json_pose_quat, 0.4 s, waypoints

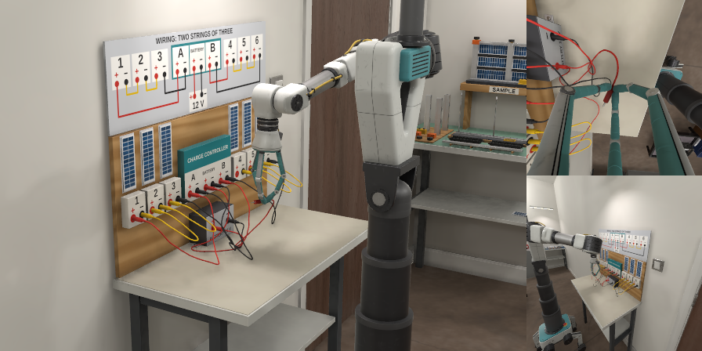R 437 -156 970, 1 4 -100, -92 39 0, 3, tips 0 -13 199, 3 2 198, -5 6 199. Base. Camera -625 1631 1631, 49 -83 -27, -86 -51 0
{"arm": {"position": [0.437, -0.156, 0.970], "rotation": [0.018, -0.551, 0.834, 0.014], "gripper": 0.003, "thumb": [0.000, -0.013, 0.199], "index": [0.003, 0.002, 0.198], "middle": [-0.005, 0.006, 0.199]}, "base": [0.000, 0.000, 0.000]}

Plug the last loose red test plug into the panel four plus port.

{"arm": {"position": [0.497, -0.251, 1.000], "rotation": [0.037, -0.292, 0.956, 0.011], "gripper": 0.000, "thumb": [0.000, -0.005, 0.197], "index": [-0.004, -0.002, 0.195], "middle": [0.004, -0.002, 0.195]}}
